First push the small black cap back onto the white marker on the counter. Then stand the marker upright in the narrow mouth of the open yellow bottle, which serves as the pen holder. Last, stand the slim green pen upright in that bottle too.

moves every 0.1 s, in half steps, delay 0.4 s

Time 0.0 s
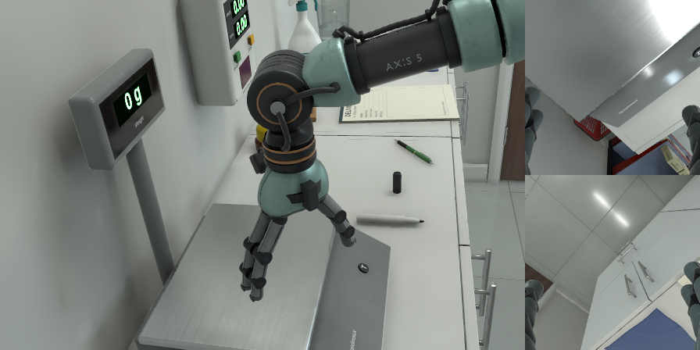C531 R673593607500600500415500448126t500425646i512574647m488574647e713561543 L500616387500600500586500552126t500575645i512426647m488426647e578538384

R504498498 L506496498
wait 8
L506496502500502500500t500499500i500501500m500501500
L507496518498508500500t500491500i500509500m500509500
L508496534498516500500t500488500i500512500m500512500
L510496544496522500500t500489500i500511500m500511500
L510496548496528498500t500492500i500511500m500511500
L508496550496532498500t500493500i500511500m500511500
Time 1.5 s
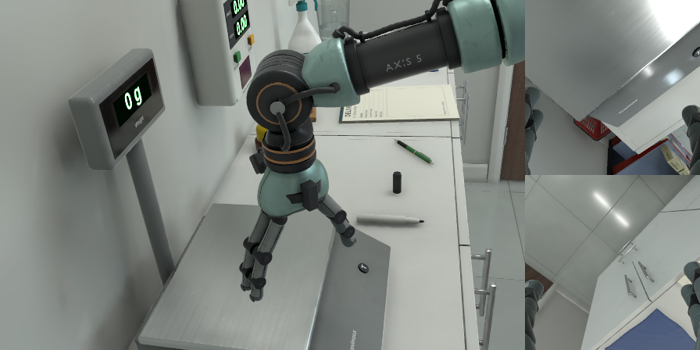C531 R673593607500600500415500448126t500425646i512574647m488574647e713561543 L500616388500600500586500551126t500575645i512426647m488426647e578538384

L508498554496534498500t500494500i500511500m500511500
L510496556496538498500t500494500i500511500m500511500
L509496558496540500500t500494499i500511496m500511496
L509496558496542500500t500493499i500511492m500511492
L510498554496542500500t500492500i500513486m500513486
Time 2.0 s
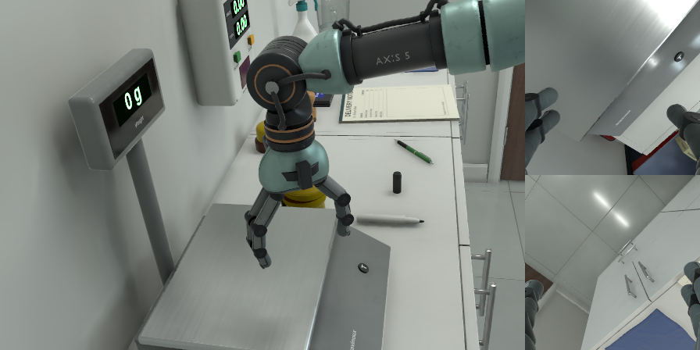C531 R673593607500600500415500448126t500425646i512574647m488574647e713561543 L501616399501600496595500531098t500559646i512444647m488444647e577543386

L512500553496544500500t500491497i500512487m500512487
L514502553496544500500t500491494i500511492m500511492
L518504551498544500500t500491490i500510496m500510496
L520506547498544500500t500487487i500504499m500504499
L524510543498544500500t500489490i500504500m500504500
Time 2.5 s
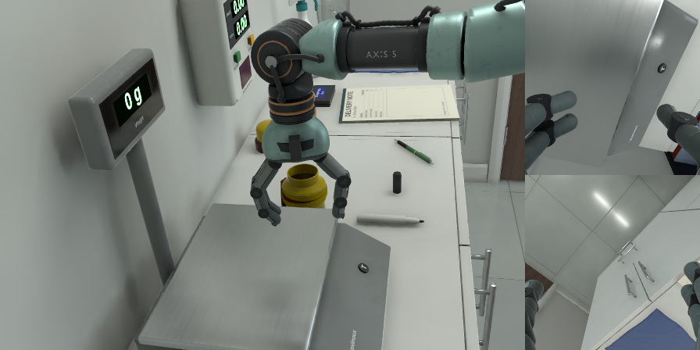C531 R673593607500600500415500448126t500425646i512574647m488574647e713561543 L502616415500600492600500494069t500549645i512463639m488463639e577550392

L526512541500542502500t500492494i500502500m500502500
L530514539500544502500t500495498
L532516535500542504500t500495500
L535518534500542504500t500504502i500502499m500502499
L537520532500542504500t500497500i500501500m500501500
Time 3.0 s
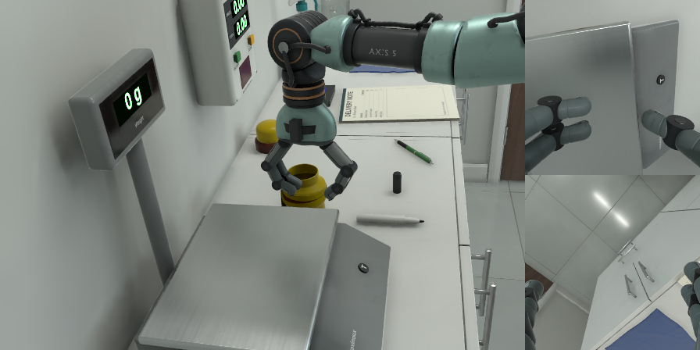C531 R673593607500600500415500448126t500425646i512574647m488574647e713561543 L506618429496599490589499454039t500531632i512475631m488475631e578556396

L539522532502544504500
L539522530502544504500
L541522532502544506500
L541524534502544508500
L543524534502542508500
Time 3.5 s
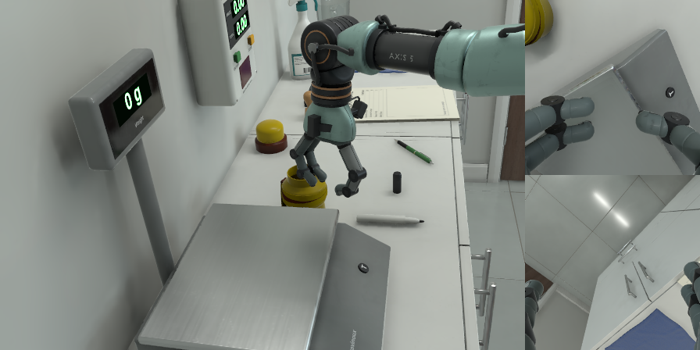C531 R673593607500600500415500448126t500425646i512574647m488574647e713561543 L514624439489599492563501422034t500528631i512477630m488477630e581559392

L543524534502542508500
L542526536504542510500
L542526536504538510500
L543524534502534508500
L541524534502532510500
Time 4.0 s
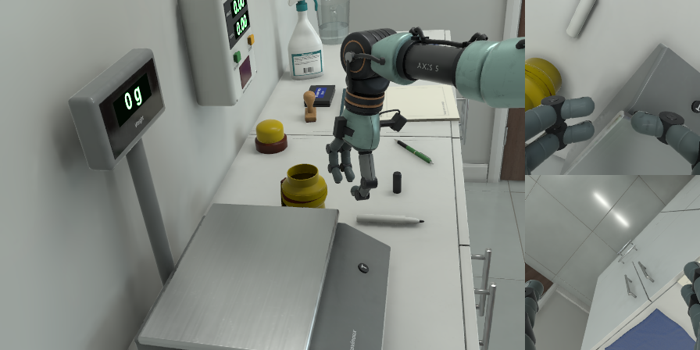C531 R673593607500600500415500448126t500425646i512574647m488574647e713561543 L524631449481598499526504404030t500524630i512477631m488477631e585562388

L537522530504526510500
L535520528504522508500
L531516523502518506500
L525514519500514504500
hold
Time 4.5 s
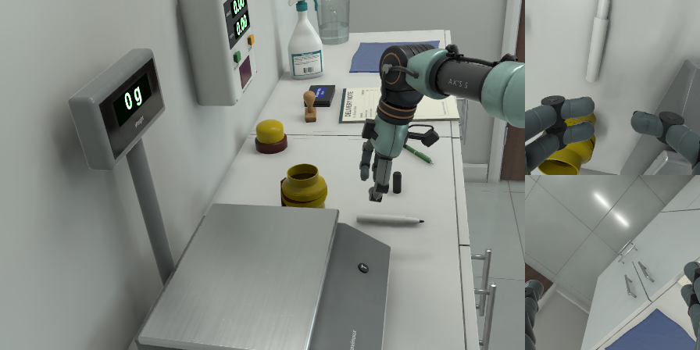C531 R673593607500600500415500448126t500425646i512574647m488574647e712561543 L534639459474596509491506401029t500524630i512477631m488477631e591569386

L506500502
hold
hold
hold
hold
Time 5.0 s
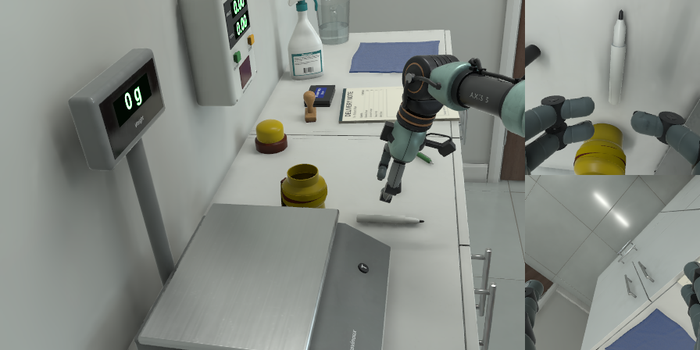C531 R673593607500600500415500448126t500425646i512574647m488574647e712561543 L540643465471595514476507403029t500524630i512477631m488477631e596576387

L504496498
L504494496
hold
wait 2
R502502500 L504500500
R502516500e500512502 L504514500e502520502
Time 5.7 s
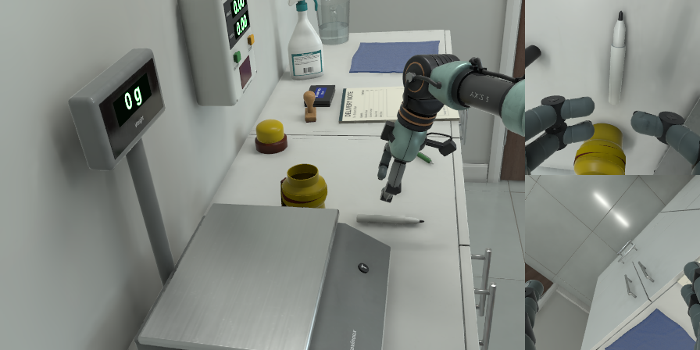C531 R673593607500600500415500448126t500425646i512574647m488574647e712561543 L541643464471595514476507403029t500524630i512477631m488477631e596576387

R504532498e500532502 L502530498e500536502
R504542498e500542500 L502542498e502546502
R502542500e500540502 L502542500e504548504
R502536498e500538502 L502536500e500542502
R504522498e498526502 L502522498e498528500
hold
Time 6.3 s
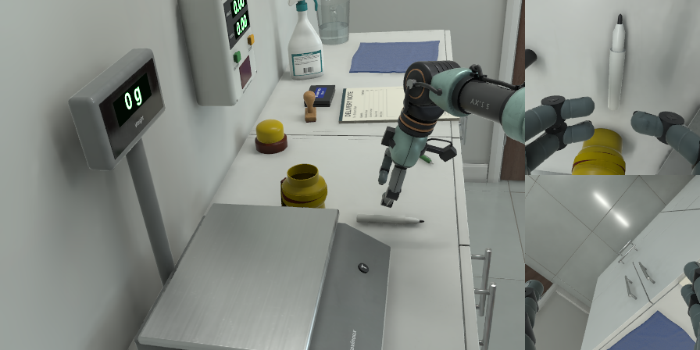C531 R673597607500600500415500448126t500425646i512574647m488574647e712565543 L541647464471595514476507403029t500524630i512477631m488477631e596580387

hold
hold
hold
hold
hold
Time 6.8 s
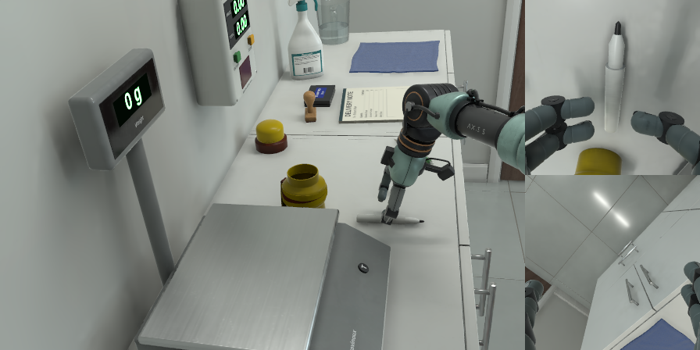C531 R673605608500600500415500448126t500425646i512574647m488574647e712574543 L541655464471595514476507403029t500524630i512477631m488477631e596588387

L504502502
L504506502
L504508500
L504508500
L504508502
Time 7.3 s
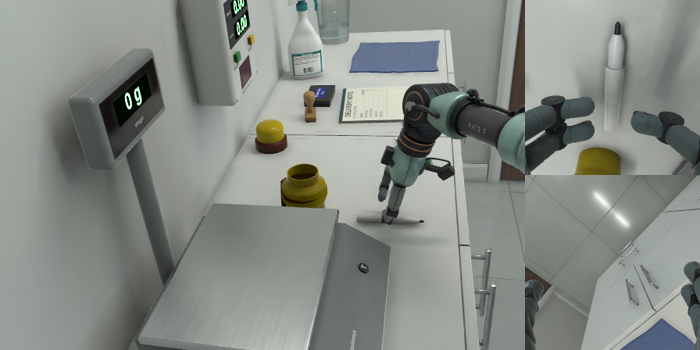C531 R673605607500600500415500448126t500425646i512574647m488574647e712573543 L541655464471595514476507403029t500524630i512477631m488477631e596588387

L504508500500498502500
L504506500
L504506498
L502508498
L502508498
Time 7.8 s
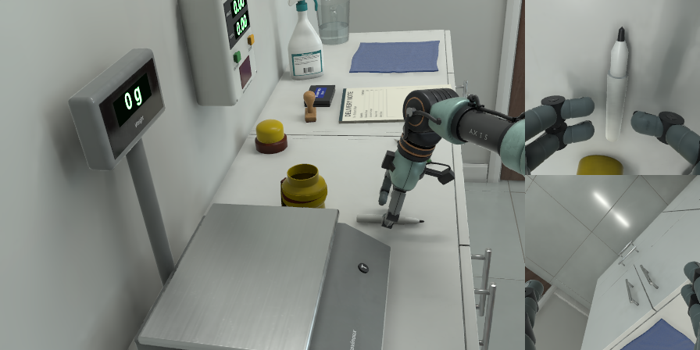C531 R673605607500600500415500448126t500425646i512574647m488574647e712573543 L541658465471595514476507403029t500524630i512477631m488477631e598591388

L502508500
L502508500
L502506500
L502506498
L502508498
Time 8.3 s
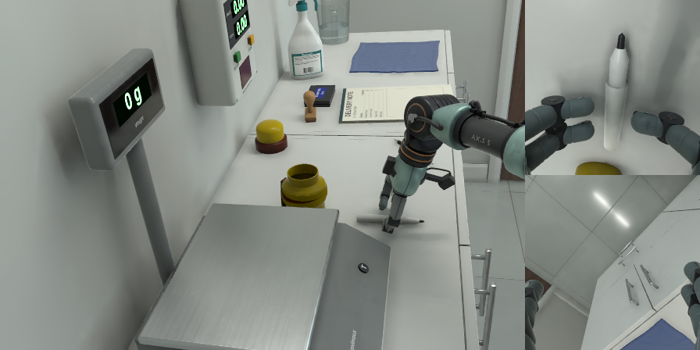C531 R673605607500600500415500448126t500425646i512574647m488574647e712573543 L541661465470594513477507403029t500524630i512477631m488477631e599593389

L502496498
Li500499501
hold
hold
L504498498
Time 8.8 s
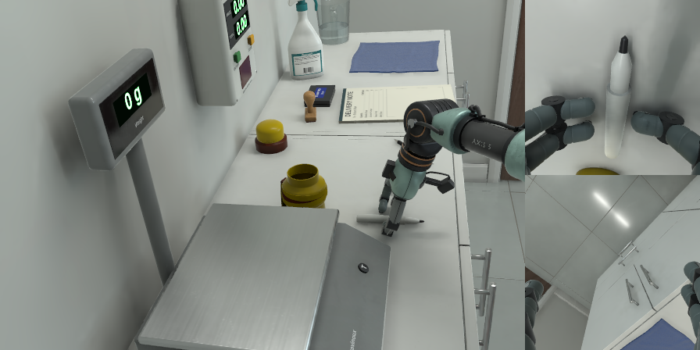C531 R673605607500600500415500448126t500425646i512574647m488574647e712573543 L541663465470594514477507403029t500524629i512478630m488477631e600594390

hold
Lt500497500i500503500m500503500
Lt500495500i500505500m500505500
Lm500505500
Lt500497500i500505500m500505500
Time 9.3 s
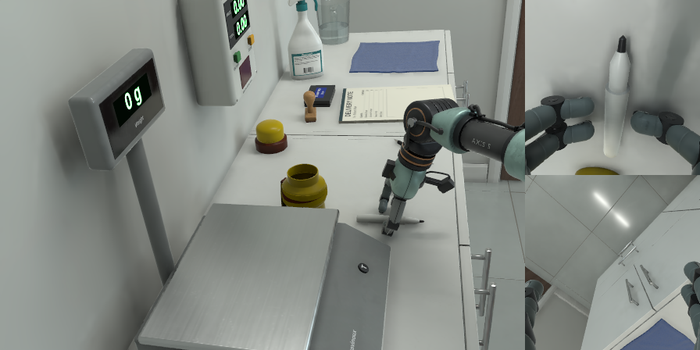C531 R673605607500600500415500448126t500425646i512574647m488574647e712573543 L541663465470594514477507403029t500524629i512477630m488477631e600594390

Lt500497500i500505500m500505500
Lm500505500
Lt500497500i500504501m500505500
Lt500496500i500504501m500505500
Lt500501500i500502501m500505500
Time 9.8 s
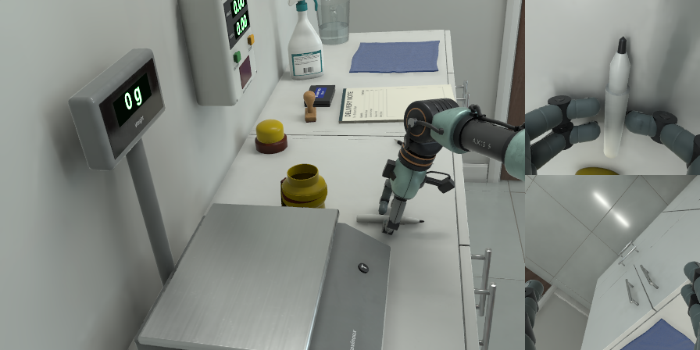C531 R673605607500600500415500448126t500425646i512574647m488574647e712573543 L541663465470594514477507403019t500519630i512483630m488483631e600594390

Lt500499499i500501499m500501499
Lt500498497m500501498
L500500498t500497498
L502500498t500496498i500503499m500502499
L502500500t500497499m500503499
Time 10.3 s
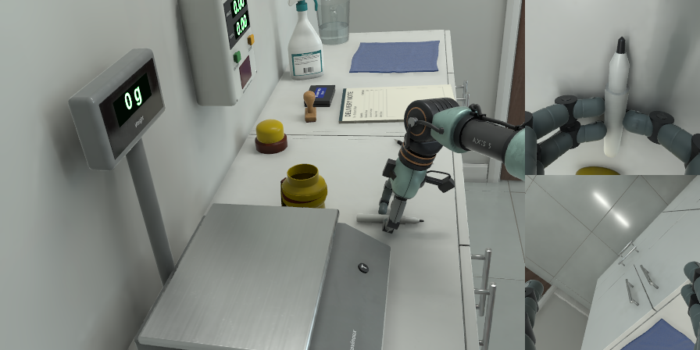C531 R673605607500600500415500448126t500425646i512574647m488574647e712573543 L541662465470594514477507403013t500518630i512486631m488489631e600594390

hold
L502500498i500502500
hold
hold
L502494498
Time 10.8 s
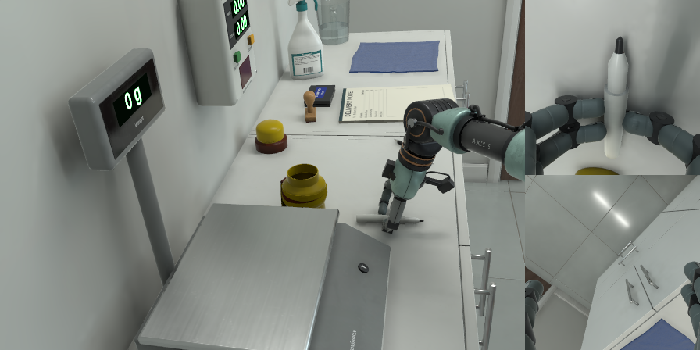C531 R673605607500600500415500448126t500425646i512574647m488574647e712573543 L541663465470594514477507403012t500516629i512487630m488488630e600594390

L502488498
L502478500
L502470500502498500500m500502499
L502466500506490502500t500498500
L502468498510478504500
L504468498516468507500
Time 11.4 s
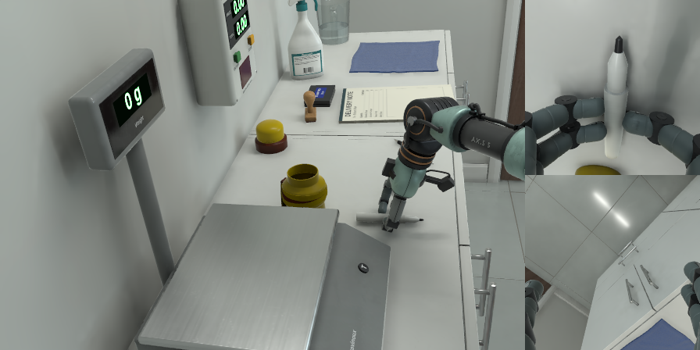C531 R673605607500600500415500448126t500425646i512574647m488574647e712573543 L541661465470594513477507403012t500516629i512487631m488488631e600594390

L504464498520462507500
L504462498522458507500
L504460500526454509500
L504462502530452507500
L502462506534452507500
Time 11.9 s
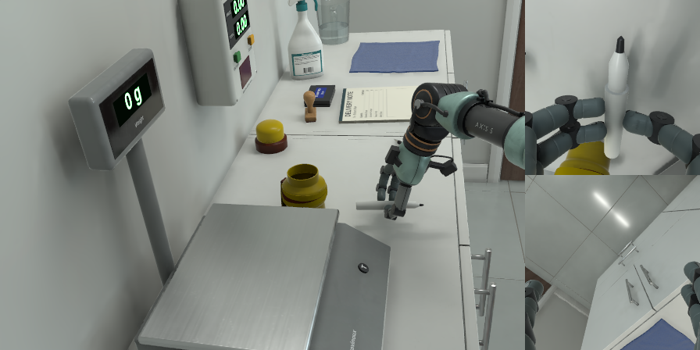C531 R673605607500600500415500448126t500425646i512574647m488574647e712573543 L541653465464592516495515401012t500517630i512487631m488488631e597588385

L502466510534452507500
L503468514536454506500
L503472518540454504500
L501474520542454504500
L501480524542458504500
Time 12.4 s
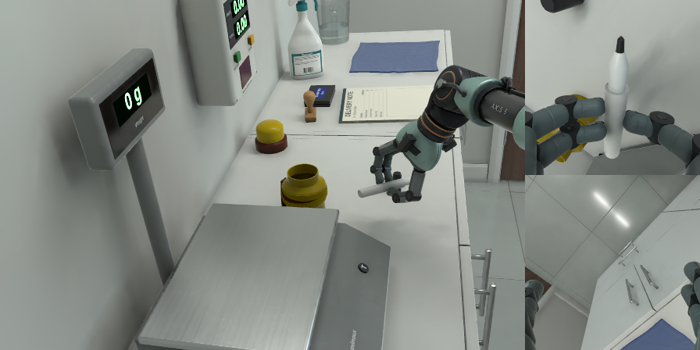C531 R673605607500600500415500448126t500425646i512574647m488574647e712573543 L541643466450584521533541415012t500517630i512487631m488488631e594580379

L501484528544458504500
L501488530546460502500
L501490530546464502500
L501496530548464500500
L501498530548468498500
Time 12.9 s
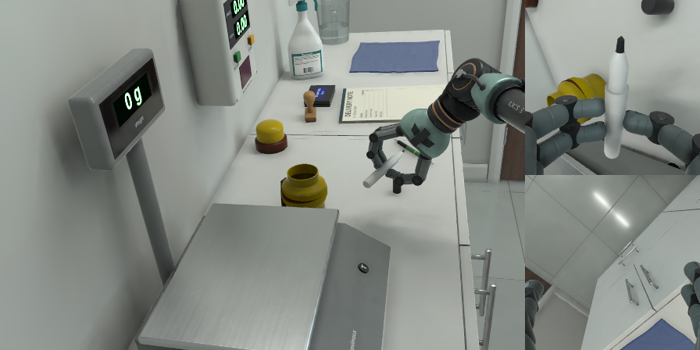C531 R673605607500600500415500448126t500425646i512574647m488574647e712573543 L540637473437573527560568457012t500517630i512487631m488488631e597584380

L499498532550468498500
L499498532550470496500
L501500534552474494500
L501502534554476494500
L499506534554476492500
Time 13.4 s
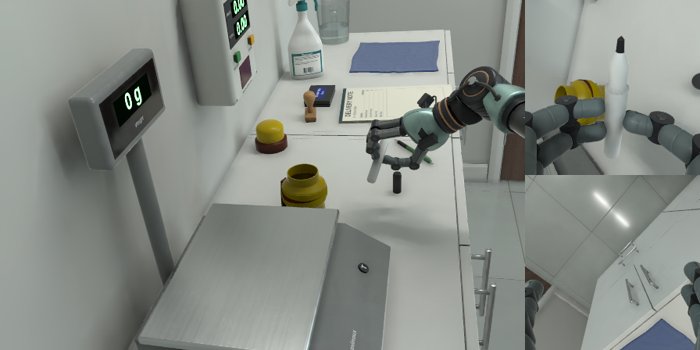C531 R673605607500600500415500448126t500425646i512574647m488574647e712573543 L539636481427560534566574511012t500517630i512487631m488488631e609598386

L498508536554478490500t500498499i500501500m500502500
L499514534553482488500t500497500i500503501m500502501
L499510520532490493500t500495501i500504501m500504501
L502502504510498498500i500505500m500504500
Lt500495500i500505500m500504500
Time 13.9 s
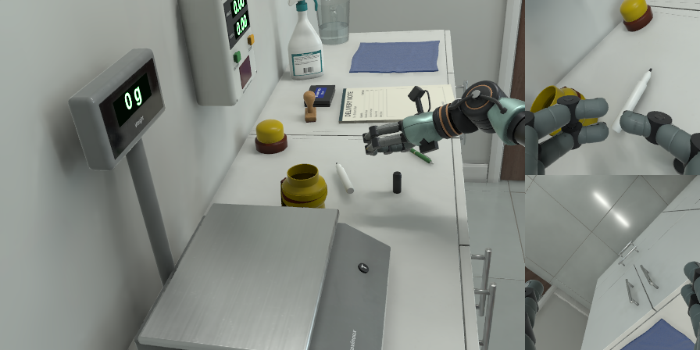C531 R673605607500600500415500448126t500425646i512574647m488574647e712573543 L538637491421546541561551560009t500515629i512488630m488490630e618607394

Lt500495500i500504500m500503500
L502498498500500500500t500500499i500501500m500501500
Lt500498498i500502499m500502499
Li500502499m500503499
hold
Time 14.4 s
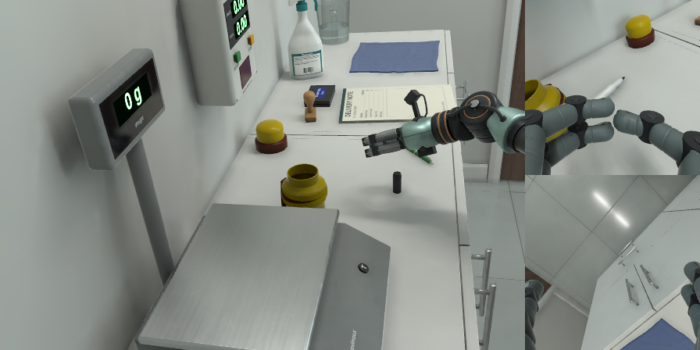C531 R673605608500600500415500448126t500425646i512574647m488574647e712573543 L538638495421541545559536572000t500509630i512494631m488495631e622610398

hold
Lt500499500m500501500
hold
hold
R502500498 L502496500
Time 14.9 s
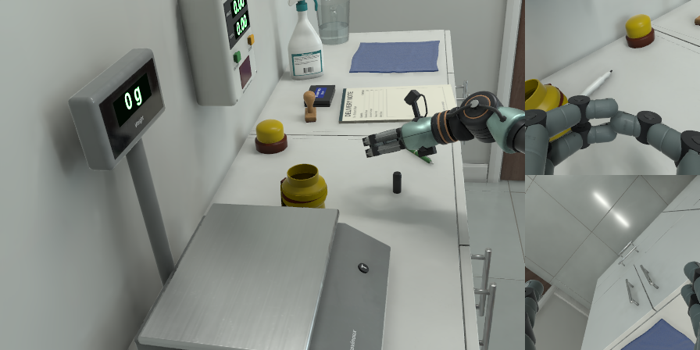C531 R673605608500600500415500448126t500425646i512574647m488574647e712573543 L538639495421541545559536572000t500507628i512496630m488497630e622610399

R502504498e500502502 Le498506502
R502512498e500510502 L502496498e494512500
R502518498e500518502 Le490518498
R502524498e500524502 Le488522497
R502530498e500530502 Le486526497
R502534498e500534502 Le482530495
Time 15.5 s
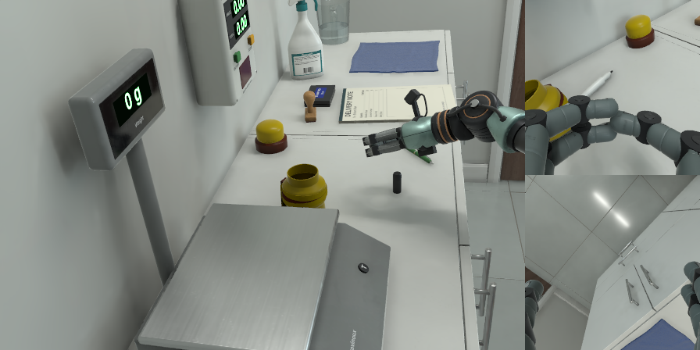C531 R673606608500600500415500448126t500425646i512574647m488574647e712574543 L538638495421541545559536572000t500507629i512496630m488497630e622610399

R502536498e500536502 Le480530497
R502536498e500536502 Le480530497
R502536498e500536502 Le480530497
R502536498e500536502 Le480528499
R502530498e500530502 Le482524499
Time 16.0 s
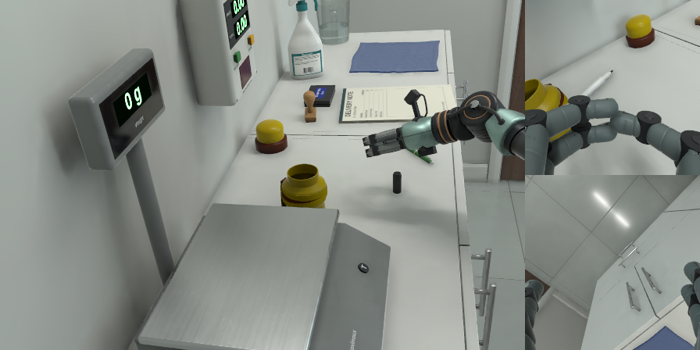C531 R673614607500600500415500448126t500425646i512574647m488574647e712582543 L538638495421541545559536572000t500507629i512496630m488497630e618616397

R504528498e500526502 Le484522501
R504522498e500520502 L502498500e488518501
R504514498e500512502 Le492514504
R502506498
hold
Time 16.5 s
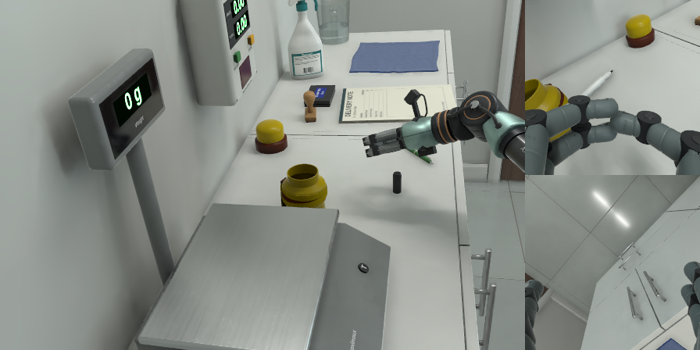C531 R673624607500600500415500448126t500425646i512574647m488574647e712592543 L538638495421541545559536572000t500507629i512496630m488497630e613623395

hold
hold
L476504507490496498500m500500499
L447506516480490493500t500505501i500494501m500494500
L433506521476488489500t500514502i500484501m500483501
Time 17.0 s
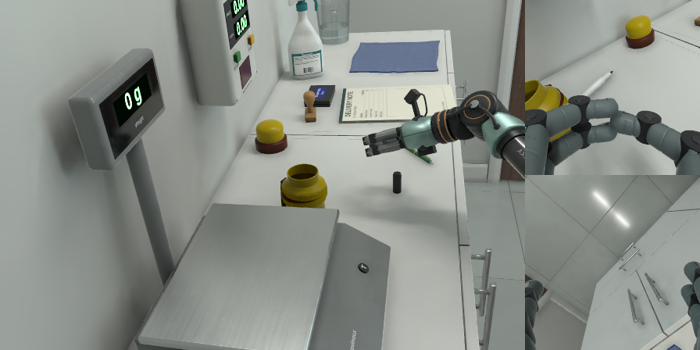C531 R673627607500600500415500448126t500425646i512574647m488574647e712596543 L538638495421541545559536572000t500507629i512496630m488497630e611625395

L433508521475490483500t500520500i500479500m500479500
L433506519475492479500t500516500i500482500m500482500
L435504519475494475500
L437506517479498471500t500504500
L437506517485500467500
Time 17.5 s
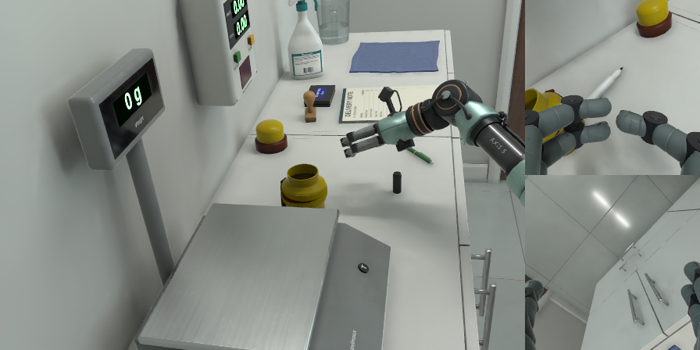C531 R673627607500600500415500448126t500425646i512574647m488574647e712596543 L526640499421552533557542571011t500515630i512487631m488487631e607627407

L435508515490504466500
L439512515494508466500
L449522512497510470500
L458530510501510474500
L472536505503510478500
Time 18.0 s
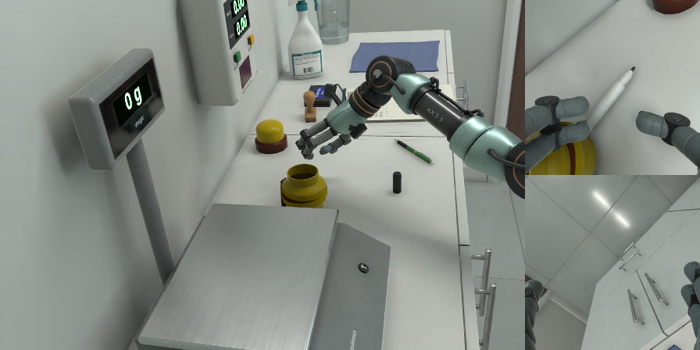C531 R673627607500600500415500448126t500425646i512574647m488574647e712596543 L508644504438576519566539564038t500528629i512473631m488473631e595619430

L488536499503508484500
L498528498502506490500
L502512498
L504500498500500500500
hold
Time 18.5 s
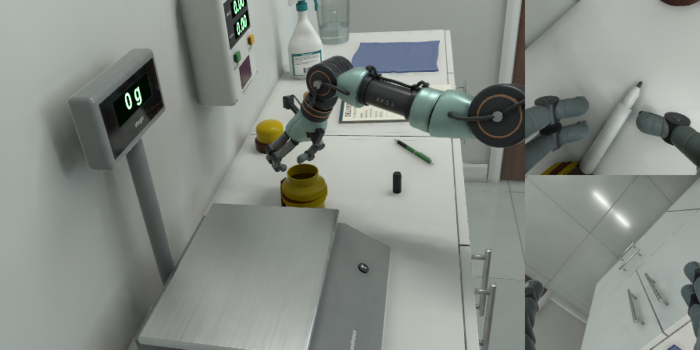C531 R673627607500600500415500448126t500425646i512574647m488574647e712596543 L497652507461589523580520557038t500528630i512473631m488473631e585602446

hold
hold
hold
L504502496
L504506496
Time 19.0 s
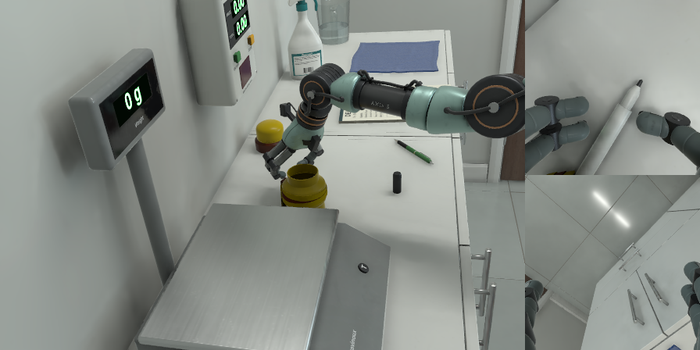C531 R673627607500600500415500448126t500425646i512574647m488574647e713596543 L496655507464590524581518555038t500528630i512473631m488473631e584599448

L504508496500502500500
L504508496
L504506498500502500500
L504508498
L504508498
L504508498
L504508498
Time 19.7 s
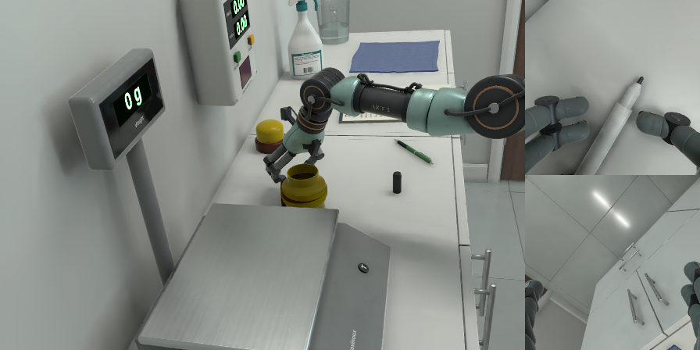C531 R673627607500600500415500448126t500425646i512574647m488574647e712596543 L496657507464590524582517555038t500528630i512473631m488473631e584599448

L504506498
L504506498
L504508498
L504508496
L504496496
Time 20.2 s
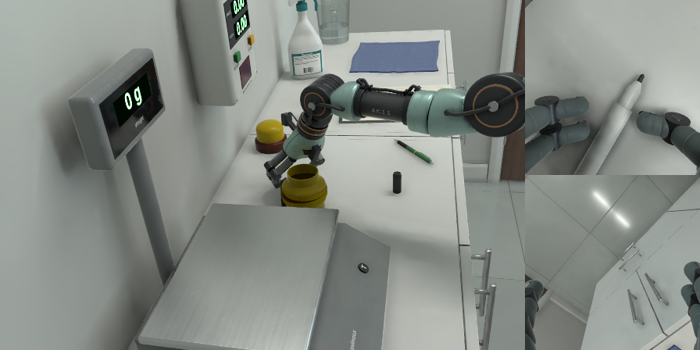C531 R673627607500600500415500448126t500425646i512574647m488574647e712596543 L496661507465590525582517554038t500528630i512473631m488473631e584599449

hold
hold
hold
hold
L504496498
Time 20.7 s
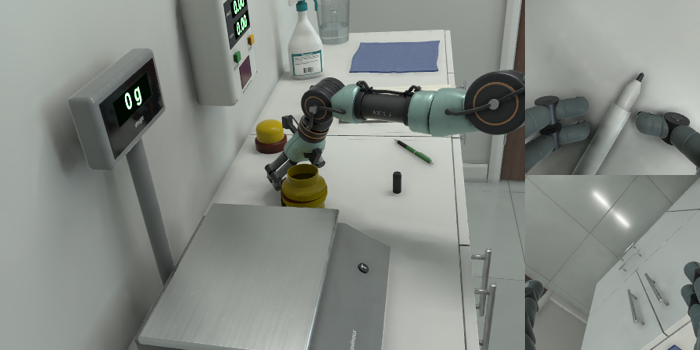C531 R673627607500600500415500448126t500425646i512574647m488574647e712596543 L497662507465590525582517554038t500528629i512473631m488473631e584598449

Lt500494500i500505500m500505500
L504496498
Li500505500m500505500
Lt500497500i500505500m500505500
Li500505500m500505500
Lt500498500i500505500m500505500
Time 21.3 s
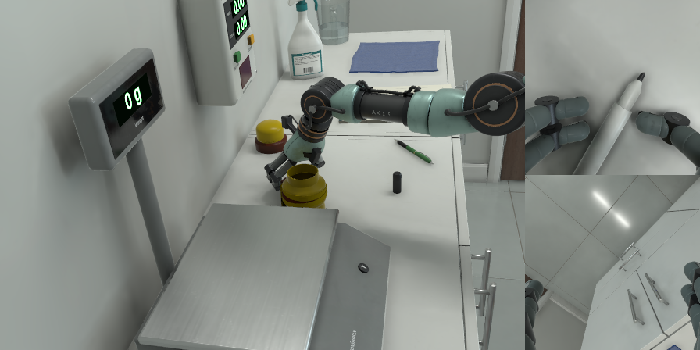C531 R673627607500600500415500448126t500425646i512574647m488574647e712596543 L496662507465590525582517554036t500527629i512474631m488474631e584599449

Lt500497500i500505500m500505500
L502498498t500496500i500505500m500505500
L502500498t500496500i500505500m500505500
Lt500496500i500505500m500505500
L504500498t500501500i500505500m500500499
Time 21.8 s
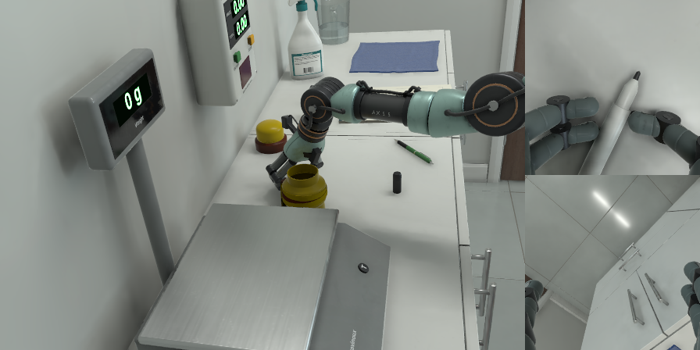C531 R673627607500600500415500448126t500425646i512574647m488574647e712596543 L496662507465590525582517554023t500521630i512482631m488482631e584599449

Li500505500m500499500
Li500505500
L504500500t500499500i500501500
L504500500t500497499i500501498m500502499
Lt500496499i500502498m500503499
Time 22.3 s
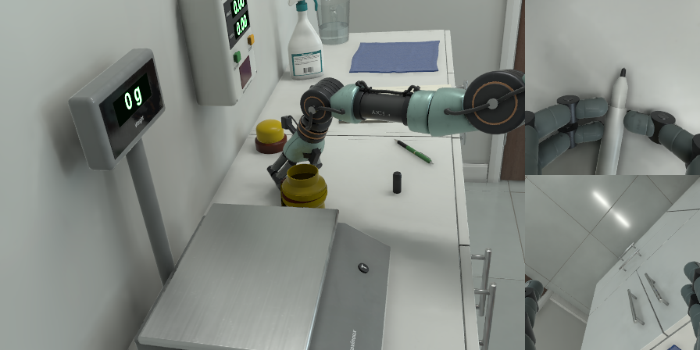C531 R673627607500600500415500448126t500425646i512574647m488574647e712596543 L496662507465590525582517554013t500518630i512489631m488486631e584598450

hold
hold
L508496498
L512494501
L518492503t500498499
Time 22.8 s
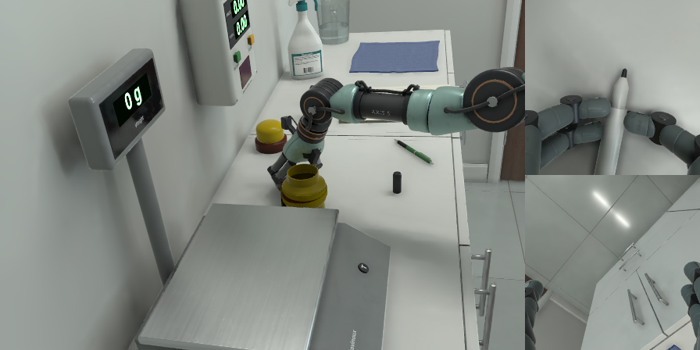C531 R673627607500600500415500448126t500425646i512574647m488574647e712596543 L496662507465590525582517554013t500518629i512490631m488485631e584597450

L528492507
L546494512500506500500
L561496515500510500500
L571496513502516500500
L572496509502518500500
